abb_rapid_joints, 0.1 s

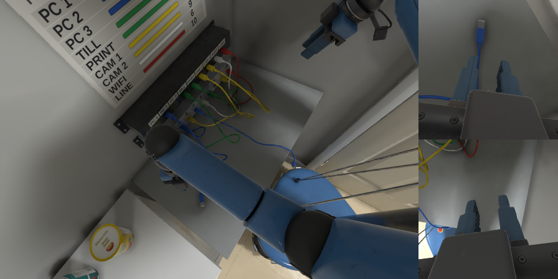R joints 20 -17 140 17 -99 -32, 385 -257 1042, 47 14 -87, 31 -95 1, 28. L joints 0 13 86 -8 -107 129, 486 244 902, -14 13 -98, 76 65 -2, 28. Torso joints 789. Base. Camera 308 269 1464, 34 -29 -90, -81 -57 -13
T_ROB_R: MoveAbsJ [20.2,-17.2,140.2,17.4,-98.8,-31.9], vmax, fine, tool0;
T_ROB_R: g_MoveTo 27.8;
T_ROB_L: MoveAbsJ [-0.2,12.8,86.3,-7.9,-106.9,129.0], vmax, fine, tool0;
T_ROB_L: g_MoveTo 27.9;
Set_torso [788.7];
Set_base [0.0,0.0,0.0];

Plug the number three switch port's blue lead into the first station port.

T_ROB_L: MoveAbsJ [-1.2,12.9,79.7,-8.0,-102.2,141.4], vmax, fine, tool0;
Set_base [0.1,0.0,0.0];
